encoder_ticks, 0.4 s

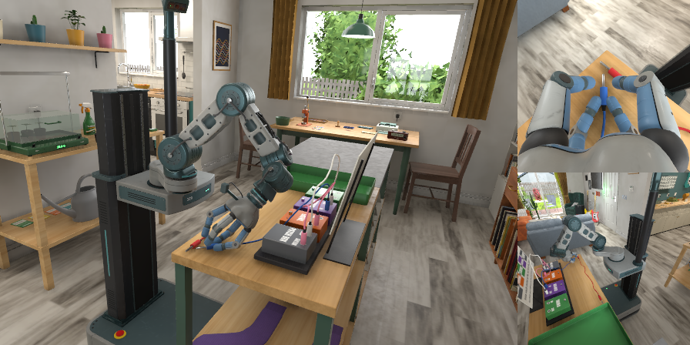R joints 34 -43 38 112 52 58 -119, 423 -224 26, -50 -50 -71, -15 85 -50, 33, tips 0 -33 158, 33 0 158, 0 19 157, -19 0 157. Torso joints 570. Base. Camera 899 -949 517, -41 86 -31, 89 45 6
2434,1555,2479,3322,2637,2712,692,33,0,-33,158,33,0,158,0,19,157,-19,0,157,570,0,0,2048

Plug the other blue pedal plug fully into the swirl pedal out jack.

2406,1558,2403,3315,2700,2769,638,18,0,-33,158,33,0,158,0,5,150,-5,0,150,570,0,0,2048
